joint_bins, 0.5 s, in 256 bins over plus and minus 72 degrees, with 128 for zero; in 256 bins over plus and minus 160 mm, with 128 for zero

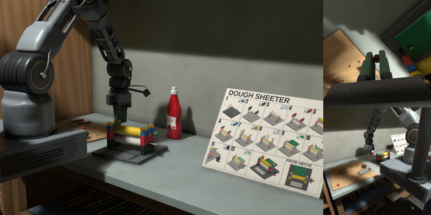R joints -11 38 108 1 34 -147, 491 85 87, 0 0 -100, -38 -92 0, 12. Torso joints 450. Base. Camera -605 -1067 483, 74 64 -22, 66 -75 0

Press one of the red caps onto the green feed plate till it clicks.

153 121 135 128 127 120 0 128 128 128 128
